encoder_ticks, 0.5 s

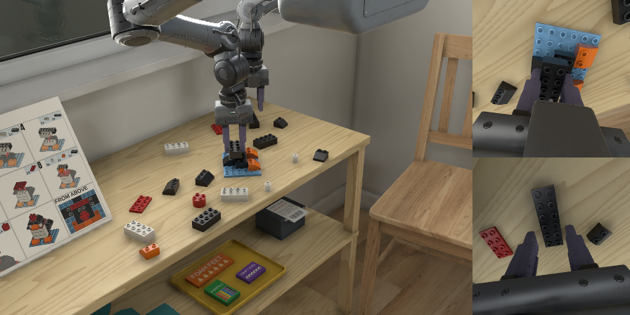R joints 65 33 -99 78 -64 -15 -11, 478 -214 57, -1 0 -100, -59 -81 0, 40. L joints 64 10 -107 90 -69 -25 128, 332 9 56, -2 1 -100, -67 -74 0, 30. Torso joints 497. Base. Camera -604 937 719, 63 -62 -47, -72 -70 -3
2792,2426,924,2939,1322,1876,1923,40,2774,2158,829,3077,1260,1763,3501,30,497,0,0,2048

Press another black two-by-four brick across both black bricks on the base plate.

2792,2426,923,2939,1322,1875,1921,40,2769,2158,827,3069,1267,1760,3497,0,497,0,0,2048
